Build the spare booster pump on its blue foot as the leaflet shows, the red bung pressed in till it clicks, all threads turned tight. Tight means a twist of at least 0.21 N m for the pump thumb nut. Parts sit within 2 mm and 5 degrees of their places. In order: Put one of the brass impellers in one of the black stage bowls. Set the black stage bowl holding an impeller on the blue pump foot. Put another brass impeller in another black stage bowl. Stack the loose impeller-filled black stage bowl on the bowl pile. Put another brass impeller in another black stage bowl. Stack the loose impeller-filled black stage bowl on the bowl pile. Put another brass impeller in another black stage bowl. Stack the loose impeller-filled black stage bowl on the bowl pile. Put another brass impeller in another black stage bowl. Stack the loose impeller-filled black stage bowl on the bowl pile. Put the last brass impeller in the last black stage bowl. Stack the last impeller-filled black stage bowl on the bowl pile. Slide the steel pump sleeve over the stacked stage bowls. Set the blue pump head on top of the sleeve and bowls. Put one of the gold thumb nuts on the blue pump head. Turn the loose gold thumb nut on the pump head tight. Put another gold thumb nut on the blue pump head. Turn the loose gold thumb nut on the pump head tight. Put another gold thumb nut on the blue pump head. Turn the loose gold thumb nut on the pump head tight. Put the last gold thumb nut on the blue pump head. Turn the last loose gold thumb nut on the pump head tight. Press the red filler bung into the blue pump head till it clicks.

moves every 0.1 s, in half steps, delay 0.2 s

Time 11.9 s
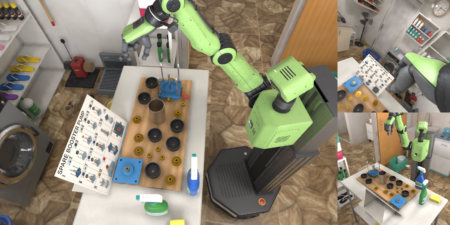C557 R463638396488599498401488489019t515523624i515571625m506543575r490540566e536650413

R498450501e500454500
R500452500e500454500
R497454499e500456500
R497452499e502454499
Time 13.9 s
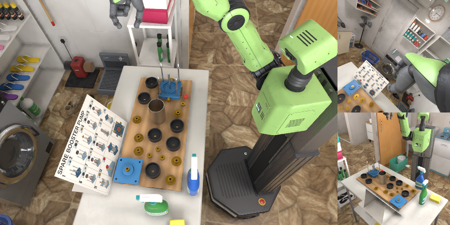C557 R461608396489599498401489488019t515523624i515571625m506543575r490540566e537617413

R425578480504496498500e444554488
R429580480504494498500
R435582482504494498500
R436584481502496499500
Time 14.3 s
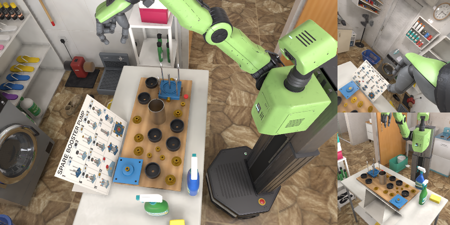C557 R448620393490600499402490485019t515523624i515571625m506543575r490540566e527626411

R438590480502496499500e449566488
R441592481502494499500e452574489
R445596481502494499500e454578490
R452596481502494499500e459576489
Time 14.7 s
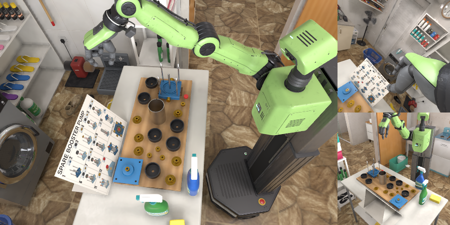C557 R435639389491600501402492482019t515523624i515571625m506543575r490540566e518638408

R458600483502494499500
R463602485501496497500
R466604486501496497500
R470604486502494499500
